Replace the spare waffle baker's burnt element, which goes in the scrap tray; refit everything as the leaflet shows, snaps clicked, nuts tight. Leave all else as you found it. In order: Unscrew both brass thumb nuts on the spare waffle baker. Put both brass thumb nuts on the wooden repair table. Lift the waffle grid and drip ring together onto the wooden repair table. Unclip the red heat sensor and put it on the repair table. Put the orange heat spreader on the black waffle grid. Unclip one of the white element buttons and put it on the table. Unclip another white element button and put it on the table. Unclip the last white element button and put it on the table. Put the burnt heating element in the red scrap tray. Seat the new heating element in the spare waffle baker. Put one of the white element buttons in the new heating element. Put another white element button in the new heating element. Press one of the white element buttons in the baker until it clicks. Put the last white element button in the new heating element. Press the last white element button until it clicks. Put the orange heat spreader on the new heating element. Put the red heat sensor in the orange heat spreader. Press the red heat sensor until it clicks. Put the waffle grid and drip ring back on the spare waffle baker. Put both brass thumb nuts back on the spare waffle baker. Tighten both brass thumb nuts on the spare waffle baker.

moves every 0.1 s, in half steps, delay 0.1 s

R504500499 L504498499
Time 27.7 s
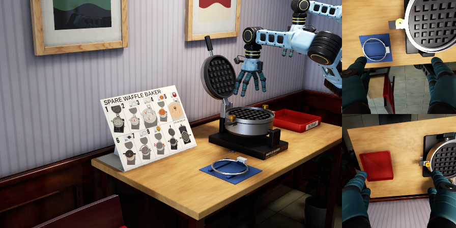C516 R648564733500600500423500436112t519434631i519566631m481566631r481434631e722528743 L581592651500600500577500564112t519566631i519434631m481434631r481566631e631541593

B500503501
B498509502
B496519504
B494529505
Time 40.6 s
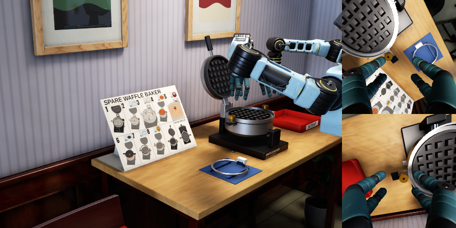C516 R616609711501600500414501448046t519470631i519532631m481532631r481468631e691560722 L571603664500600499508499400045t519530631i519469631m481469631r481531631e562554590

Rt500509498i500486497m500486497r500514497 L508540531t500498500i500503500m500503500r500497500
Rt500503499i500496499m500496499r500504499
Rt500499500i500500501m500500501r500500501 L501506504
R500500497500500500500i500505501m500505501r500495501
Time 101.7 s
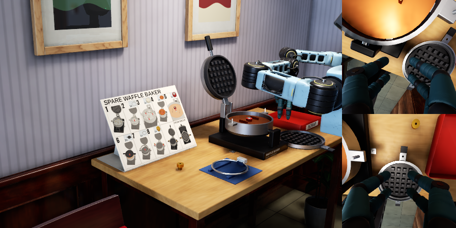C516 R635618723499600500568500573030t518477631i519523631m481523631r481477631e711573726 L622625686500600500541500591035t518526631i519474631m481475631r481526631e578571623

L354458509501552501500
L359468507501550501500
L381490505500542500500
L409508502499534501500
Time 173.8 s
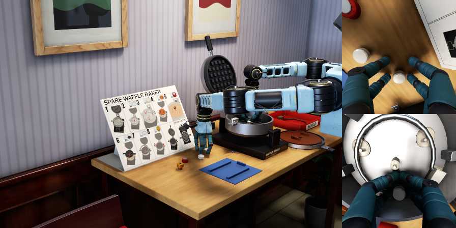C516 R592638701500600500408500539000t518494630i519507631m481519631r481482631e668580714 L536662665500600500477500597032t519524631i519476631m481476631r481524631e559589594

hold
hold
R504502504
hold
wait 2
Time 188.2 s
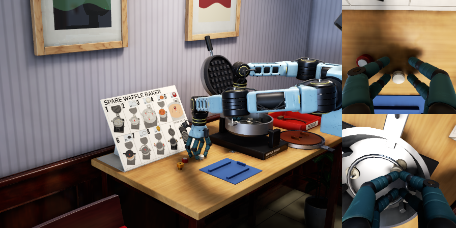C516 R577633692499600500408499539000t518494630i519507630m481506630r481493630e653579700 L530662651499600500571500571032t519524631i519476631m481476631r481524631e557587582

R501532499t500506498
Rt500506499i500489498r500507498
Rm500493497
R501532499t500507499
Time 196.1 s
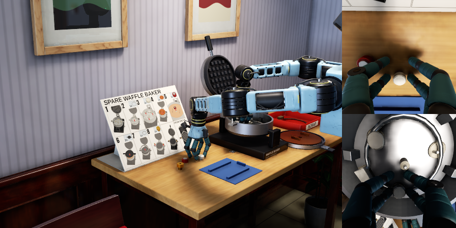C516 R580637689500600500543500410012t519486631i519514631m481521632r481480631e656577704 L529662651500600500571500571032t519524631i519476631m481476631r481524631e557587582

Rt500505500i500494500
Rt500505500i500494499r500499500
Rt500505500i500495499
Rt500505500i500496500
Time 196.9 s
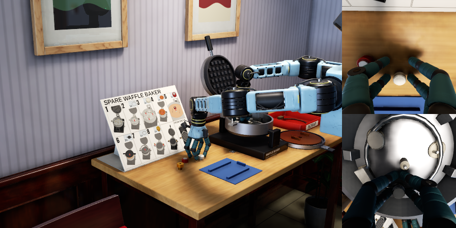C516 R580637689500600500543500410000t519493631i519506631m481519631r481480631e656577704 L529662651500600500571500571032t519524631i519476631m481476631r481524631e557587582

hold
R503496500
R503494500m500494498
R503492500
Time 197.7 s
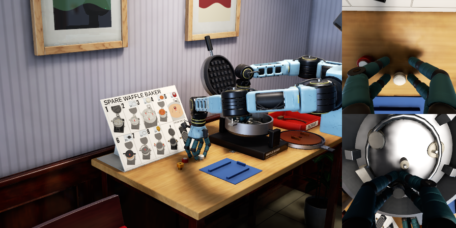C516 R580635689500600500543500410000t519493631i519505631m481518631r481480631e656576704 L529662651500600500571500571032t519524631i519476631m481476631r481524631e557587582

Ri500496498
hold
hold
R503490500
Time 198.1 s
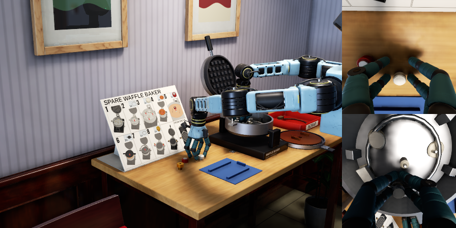C516 R580635689500600500543500410000t519493631i519505631m481518631r481480631e656576704 L529662651500600500571500571032t519524631i519476631m481476631r481524631e557587582

R504480501t500502499
R503472500
R504468499
R504476499
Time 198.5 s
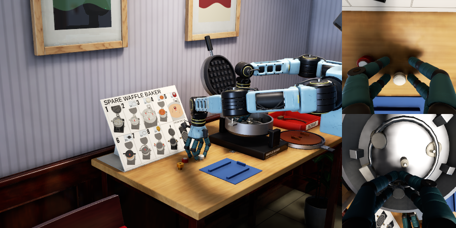C516 R580632690500600500543500410000t519493631i519505631m481518631r481480631e656575704 L529662651500600500571500571032t519524631i519476631m481476631r481524631e557587582

hold
hold
hold
Ri500496498
hold
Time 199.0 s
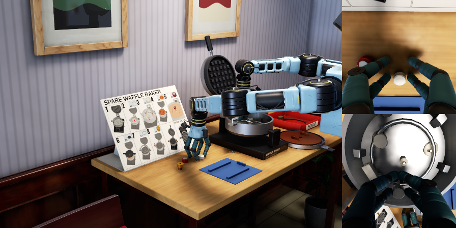C516 R580630689500600500543500410000t519493631i519505631m481518631r481480631e657574704 L529662651500600500571500571032t519524631i519476631m481476631r481524631e557587582

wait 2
R507504493500486500500
R513510487500472500500
R517516480500460500500
R519520479500458500500
R516526482500464500500i500497498
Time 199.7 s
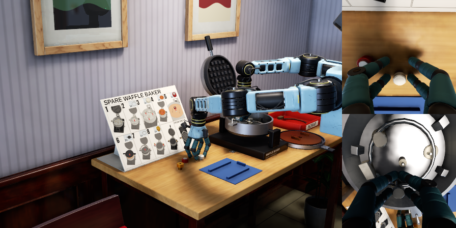C516 R582632688500600500555500416000t519493631i519505631m481518631r481480631e657575705 L529662651500600500571500571032t519524631i519476631m481476631r481524631e557587582

R513532487500476500500
R507532493500486500500
R504526496
R500516494
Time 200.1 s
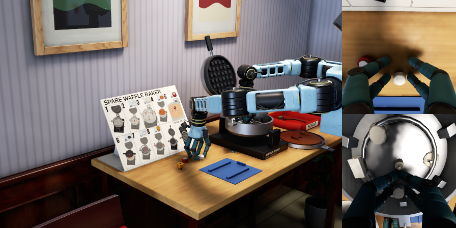C516 R583637686500600500566500424000t519493631i519506630m481518631r481481631e658577705 L529662651500600500571500571032t519524631i519476631m481476631r481524631e557587582

R497510494
R494506494
R493504496
R496502496
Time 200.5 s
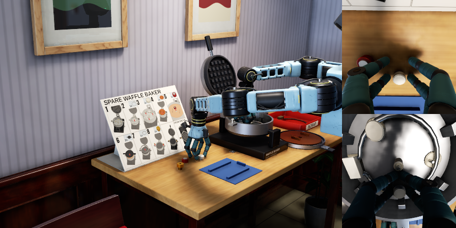C516 R583638685500600500566500425000t519493631i519506630m481520631r481483630e657577704 L529662651500600500571500571032t519524631i519476631m481476631r481524631e557587582

hold
hold
hold
hold
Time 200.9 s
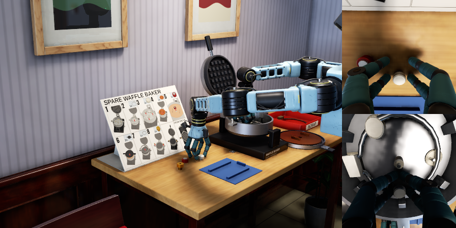C516 R582638684500600500566500425000t519493631i519506630m481519631r481482631e656577704 L529662651500600500571500571032t519524631i519476631m481476631r481524631e557587582

hold
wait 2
R504498501
R507490504
R507478507500504500500
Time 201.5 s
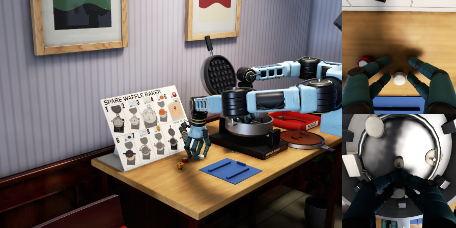C516 R582638684500600500566500425000t519493631i519506630m481519631r481481631e656577704 L529662651500600500571500571032t519524631i519476631m481476631r481524631e557587582

R504466510500510500500
R498468516500522500500
R491476520500534500500
R487488521500540500500
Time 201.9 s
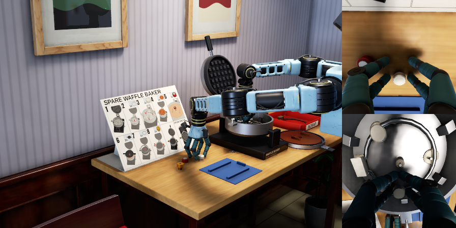C516 R582633686500600500559500420000t519493631i519506630m481519631r481481631e657575704 L529662651500600500571500571032t519524631i519476631m481476631r481524631e557587582

R487494521500540500500
R493498516500530500500
hold
hold
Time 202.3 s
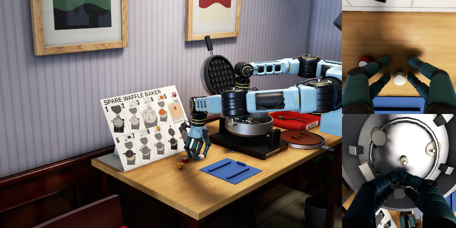C516 R580633689500600500544499410000t519493631i519506630m481519631r481481631e656575703 L529662651500600500571500571032t519524631i519476631m481476631r481524631e557587582

hold
hold
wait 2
R503510500
R503520500
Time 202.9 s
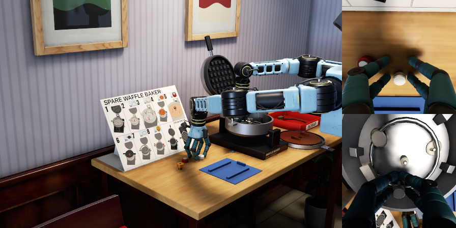C516 R580633689500600500543500410000t519493631i519506630m481519631r481481631e656575703 L529662651500600500571500571032t519524631i519476631m481476631r481524631e557587582

R503530500
R503530500
R503524500
hold
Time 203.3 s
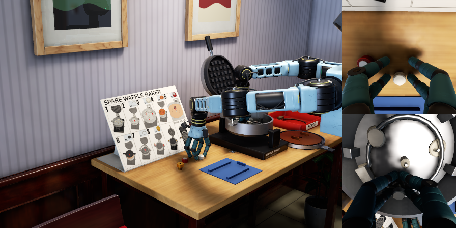C516 R580638689500600500543499410000t519493631i519506630m481518631r481481631e655577703 L529662651500600500571500571032t519524631i519476631m481476631r481524631e557587582

hold
hold
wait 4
R504504501
hold
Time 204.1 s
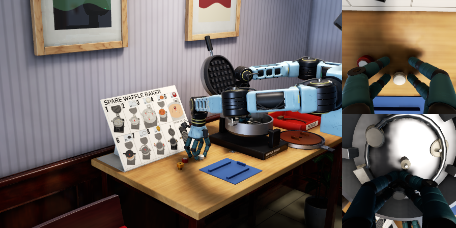C516 R580638689500600500543500410000t519493631i519506630m481518631r481482631e655578703 L529662651500600500571500571032t519524631i519476631m481476631r481524631e557587582

R507504501
hold
hold
hold
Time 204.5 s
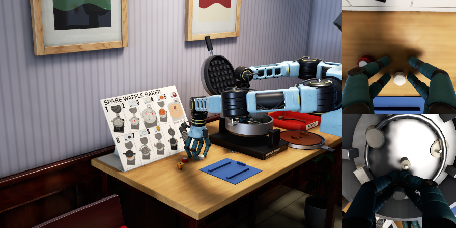C516 R580638689499600500543500410000t519493631i519506630m481518631r481482630e656578703 L529662651500600500571500571032t519524631i519476631m481476631r481524631e557587582

hold
hold
hold
Rt500499499i500499499m500496499r500503500
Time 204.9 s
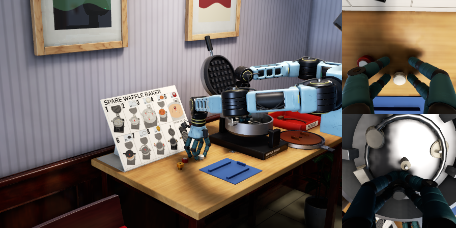C516 R580638689499600500543500410000t519493631i519506630m481518631r481482630e656578703 L529662651500600500571500571032t519524631i519476631m481476631r481524631e557587582

Rt500490500i500509500m500501499r500498500
R503504500t500482501i500519501m500506500r500493501
Rt500482501i500521501m500507500r500492501
Rt500488500m500507500r500491501
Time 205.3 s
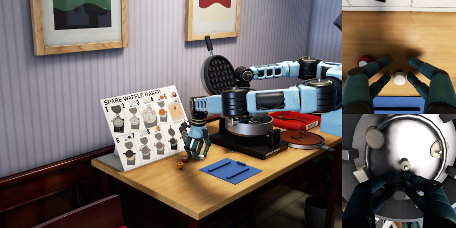C516 R580638689500600500543500410026t519478632i519519631m481522631r481481630e656578703 L529662651500600500571500571032t519524631i519476631m481476631r481524631e557587582

R503500500i500507500m500504501r500490502
R504490501t500499500m500502500r500489502
R503478503r500489502
R501466501t500501500r500490502
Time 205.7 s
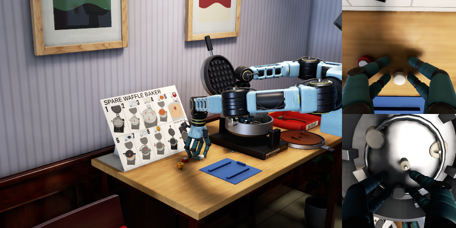C516 R580637690500600500543500410037t519473631i519526631m481526631r481472631e656577703 L529663651500600500571500571032t519524631i519476631m481476631r481524631e557587582

R503458500r500499500
R504466499r500503500
Rr500505499
R504492499
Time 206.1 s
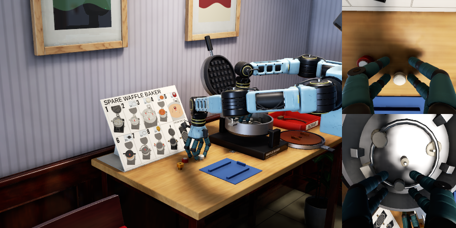C516 R580632690500600500543500410037t519474631i519526631m481526631r481472632e656575703 L529662651500600500571500571032t519524631i519476631m481476631r481524631e557587582

hold
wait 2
Rt500505500i500495500m500495500r500505500
hold
Rt500505500i500495500m500495500r500505500
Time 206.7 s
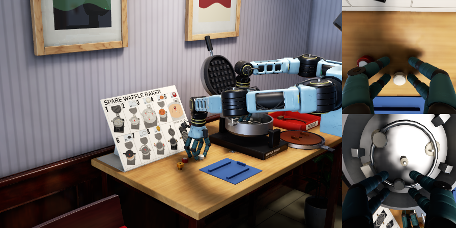C516 R580632689500600500543500410033t519476631i519525631m481525631r481475631e656575703 L529662651500600500571500571032t519524631i519476631m481476631r481524631e557587582

Rt500505500i500495500m500495500r500505500
Rt500505500i500495500m500495500r500505500
Rt500505500i500495500m500495500r500505500
Rt500505500i500495500m500495500r500505500
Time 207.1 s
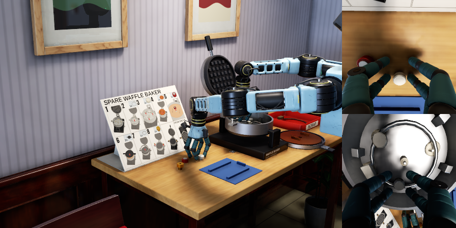C516 R580632689500600500543500410021t519482631i519519631m481519631r481481631e656575703 L529662651500600500571500571032t519524631i519476631m481476631r481524631e557587582

Rt500505500i500495500m500495500r500505500
Rt500505500i500495500m500495500r500505500
Rt500505500i500495500m500495500r500505500
Rt500505500i500495500m500495500r500505500
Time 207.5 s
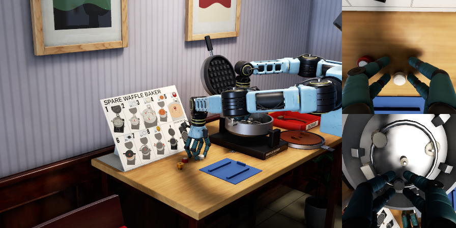C516 R580632689500600500543500410010t519488631i519514631m481513631r481486631e656575703 L529662651500600500571500571032t519524631i519476631m481476631r481524631e557587582

R503500500t500505500i500495500m500495500r500505500
R501508501t500505500i500495500m500495500r500505500
R499518501t500504500i500495500m500495500r500505500
R499524501t500503500i500495500m500495500r500505500
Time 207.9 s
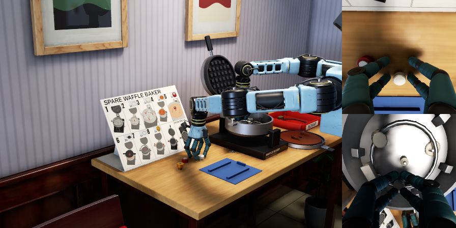C516 R580632690500600500543500410000t519494631i519508631m481508631r481492631e656575703 L529662651500600500571500571032t519524631i519476631m481476631r481524631e557587582

R500524500t500506498i500492497m500493497r500507497
R503518500t500507497i500489495m500491496r500509496
R503516500t500505498i500494497m500495498r500505498
R503518500i500494497m500495498r500505498
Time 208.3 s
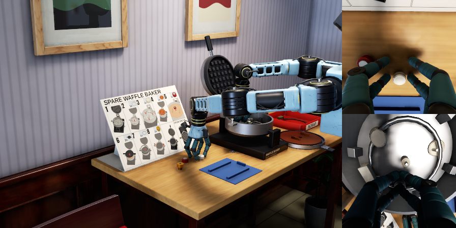C516 R580635690500600500543500410000t519495631i519507632m481506631r481494631e655576703 L529662651500600500571500571032t519524631i519476631m481476631r481524631e557587582

R503520500
R501522501t500504498
hold
Rt500503498i500494497
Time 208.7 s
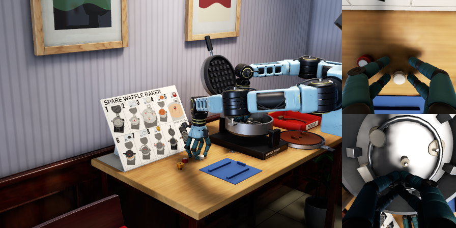C516 R580635690499600499543500410000t519495631i519507632m481506630r481493630e656577703 L530662651500600500571500571032t519524631i519476631m481476631r481524631e557587582

hold
Rm500496499r500505499
Ri500495498
hold
R503520500r500504499
Rt500503499
hold
R503516500t500502499i500496498m500497499r500503499 Lt500495500i500505500m500504500r500496500
R503500500501498496500t500488502i500510502m500510503r500490503
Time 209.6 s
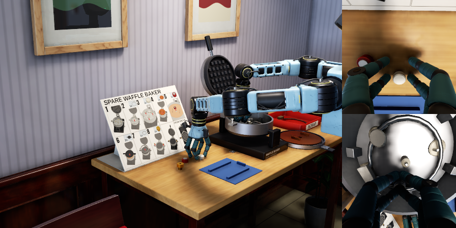C516 R580635690499600499543500410000t519494631i519507631m481506630r481493630e656577703 L530662651500600500571500571032t519524631i519476631m481476631r481524631e557588582

R508480503501492496500t500463504i500536504m500536505r500465505 Lt500495500m500504500r500496500
R534460509501474499500t500451501i500552500m500553502r500447502 Lt500495500i500505500m500504500r500496500
R565446515501454499500t500455498i500547498m500555499r500449500 Lt500495500i500505500m500504500r500496500
R600446522500434500500i500529496m500533496r500469496 Lt500495500i500505500m500504500r500496500
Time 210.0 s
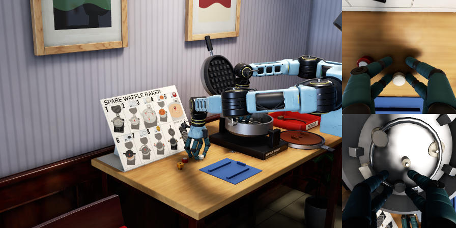C516 R581632690500600500549500413069t519456635i519541635m481539635r481460635e659574706 L529663651500600500571500571020t519518631i519482631m481480631r481520631e557587582

R624458529500422500500t500489497m500514497r500487497 Lt500495500i500505500m500499500r500501500
R637472534500416500500m500503499 Lt500495500i500505500m500499500
R641480535501414499500i500501499 Lt500495500i500505500
R644486535500412497500 Lt500495500i500505500
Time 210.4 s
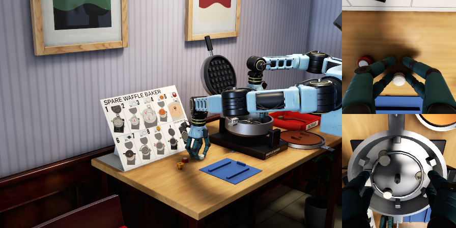C516 R599626695499600500579501439106t519439631i519561632m481561631r481440631e676572718 L529662651500600500571500571008t519512631i519487631m481480631r481520631e557587582

R645490534500412497500t500501500m500499500r500500499 Lt500495500i500505500
R647496532500412497500i500499500 Lt500495500i500505500
R647500532500412497500 Lt500496500i500505500
R645510534500412497500 Lt500498499i500503499m500505499r500496499
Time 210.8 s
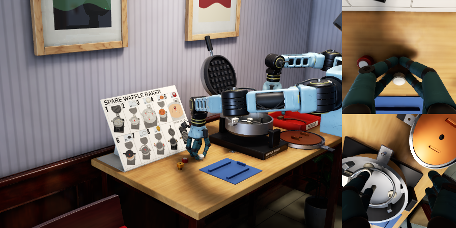C516 R620625700499600500598502480104t519440631i519560631m481560631r481440631e696573725 L529662651500600500571500571000t519506631i519492631m481480631r481521631e557587582

R644520535500412497500e641514504 Lt500492496i500513494m500515495r500486496
R640536534500412497500e641516493 Lt500498499i500504499m500505500r500496500
R631552531500412497500 Lt500497499i500505498m500503499r500498499
R614574525500414497500 L501496499t500496499i500505498m500504499r500497499
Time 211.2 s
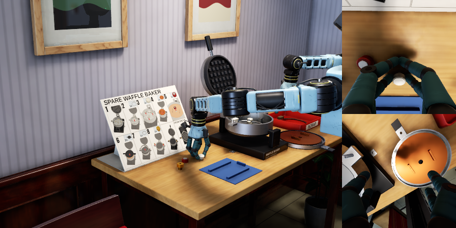C516 R642628705499600500597501526104t519440631i519560631m481560631r481440631e719575725 L529662651500600500571500571000t519506631i519493631m481482631r481519631e557588582

R593590521500418497500r500500501 L501492499m500504498
R564590513500430497500 L501474499
R537578506501444499500 L503450500
R518552502501464499500 L507418501t500497499
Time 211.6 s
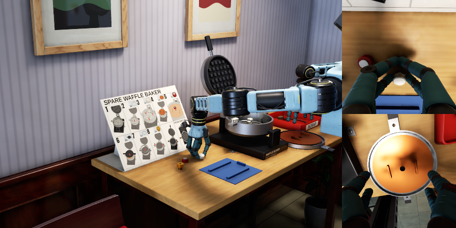C516 R655641709500600499577501563104t519440631i519560631m481560631r481439631e731580722 L529660651500600500571500571000t519505631i519493631m481482631r481520631e556586581

L514392506t500497498r500496499
L528376512
L544372519t500498498
R501500499 L565376529i500505498
